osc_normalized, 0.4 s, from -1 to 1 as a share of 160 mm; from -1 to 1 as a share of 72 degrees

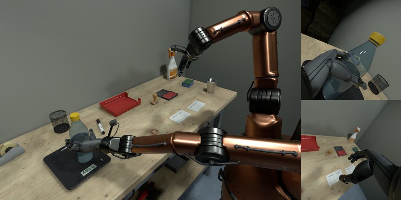R 369 -328 313, 29 -13 -95, -24 -97 6, 51, tips 12 8 104, 20 71 105, 5 71 105, -8 34 55. L 810 -93 135, 67 -74 -5, -74 -67 1, 81, tips 13 11 103, 17 -89 104, 3 -90 106, -11 -91 102. Camera 533 496 614, -2 -88 -48, -100 3 -2

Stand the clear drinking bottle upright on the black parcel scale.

[0.000, 0.000, 0.000, 0.000, 0.000, 0.000, -0.27, 0.000, 0.000, 0.000, 0.000, 0.000, 0.000, 0.000, 0.000, 0.000, 0.000, 0.000, 0.000, -0.049, 0.050, 0.010, 0.000, 0.000, 0.000, -1.00, 0.000, 0.000, 0.000, 0.000, 0.000, 0.000, 0.000, 0.000, 0.000, 0.000, 0.000, 0.000]
